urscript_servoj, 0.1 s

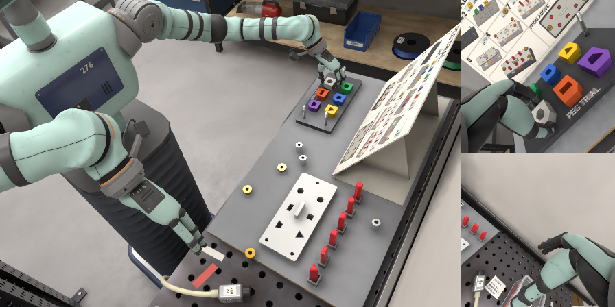R joints 114 57 -93 102 -122 80 -130, 525 -110 367, 0 0 -100, 100 0 0, 81, tips 13 -10 103, 18 89 104, 3 89 105. L joints -4 52 21 76 82 -66 -5, 374 626 42, 0 1 -100, -100 -9 0, 34, tips 12 -16 105, 18 -62 106, 3 -63 105. Torso joints 338. Base. Camera 823 -190 866, -51 38 -78, 75 64 -18
servoj([1.9939, 1.0025, -1.6245, 1.7844, -2.1293, 1.3973, -2.2646]) # right
rq_move(0) # right
set_thumb([0.013, -0.010, 0.103]) # right
set_index([0.018, 0.089, 0.104]) # right
set_middle([0.003, 0.089, 0.105]) # right
servoj([-0.0688, 0.9131, 0.3622, 1.3256, 1.4363, -1.1605, -0.0956]) # left
rq_move(147) # left
set_thumb([0.012, -0.016, 0.105]) # left
set_index([0.018, -0.062, 0.106]) # left
set_middle([0.003, -0.063, 0.105]) # left
set_torso([0.338])
set_base([0.000, 0.000, 0.0000])

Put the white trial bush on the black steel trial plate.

rq_move(128) # left
set_thumb([0.012, -0.012, 0.105]) # left
set_index([0.018, -0.065, 0.105]) # left
set_middle([0.003, -0.066, 0.105]) # left
